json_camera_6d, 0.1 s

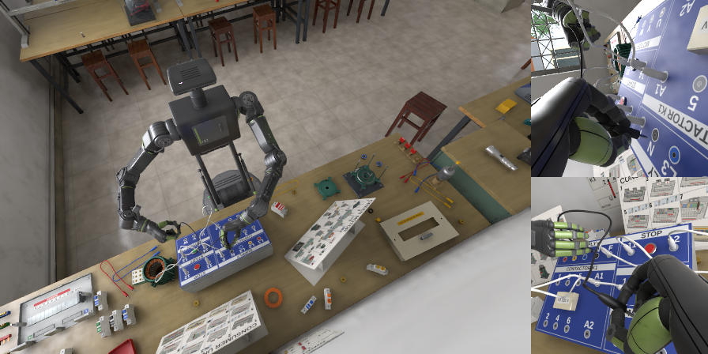R -386 234 1096, 80 -10 59, 46 73 -50, 0, tips 18 36 106, 19 56 107, 6 45 63, -10 43 56, -22 42 51. L -157 296 1051, -15 98 13, 98 16 -11, 0, tips 14 -40 123, 21 -60 127, 5 -51 124, -13 -48 122, -28 -50 109. Base. Camera 2018, -4 -51 -86
{"right": {"position": [-0.386, 0.234, 1.096], "rotation": [0.387, -0.675, -0.628, 0.462, 0.732, -0.501], "gripper": 0.000, "thumb": [0.018, 0.036, 0.106], "index": [0.019, 0.056, 0.107], "middle": [0.006, 0.045, 0.063], "ring": [-0.010, 0.043, 0.056], "little": [-0.022, 0.042, 0.051]}, "left": {"position": [-0.157, 0.296, 1.051], "rotation": [0.125, -0.108, 0.986, 0.981, 0.164, -0.106], "gripper": 0.000, "thumb": [0.014, -0.040, 0.123], "index": [0.021, -0.060, 0.127], "middle": [0.005, -0.051, 0.124], "ring": [-0.013, -0.048, 0.122], "little": [-0.028, -0.050, 0.109]}, "base": [0.000, 0.000, 0.000]}

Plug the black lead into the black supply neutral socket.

{"right": {"position": [-0.387, 0.235, 1.097], "rotation": [0.392, -0.677, -0.623, 0.462, 0.730, -0.503], "gripper": 0.000, "thumb": [0.020, 0.046, 0.101], "index": [0.021, 0.047, 0.102], "middle": [0.006, 0.044, 0.064], "ring": [-0.010, 0.043, 0.056], "little": [-0.021, 0.042, 0.051]}, "left": {"position": [-0.157, 0.296, 1.050], "rotation": [0.125, -0.108, 0.986, 0.981, 0.164, -0.106], "gripper": 0.000, "thumb": [0.016, -0.052, 0.119], "index": [0.020, -0.045, 0.122], "middle": [0.005, -0.050, 0.123], "ring": [-0.013, -0.048, 0.122], "little": [-0.028, -0.050, 0.109]}, "base": [0.000, 0.000, 0.000]}
